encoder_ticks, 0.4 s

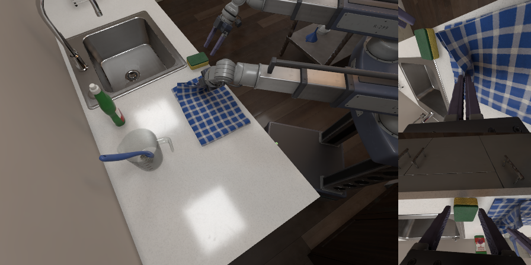R joints 4 116 97 29 -67 -48, 761 -116 968, 42 41 -81, -63 78 8, 60. L joints 2 97 97 26 -64 33, 751 106 967, 45 -37 -81, -52 64 -57, 3. Torso joints 672. Camera 604 637 1623, 13 -42 -90, -97 -25 -2
2096,116,97,2375,1281,1507,60,2075,97,97,2338,1315,2423,3,672

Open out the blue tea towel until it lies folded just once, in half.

2096,116,97,2375,1282,1507,60,2134,86,86,2389,1264,2367,3,672
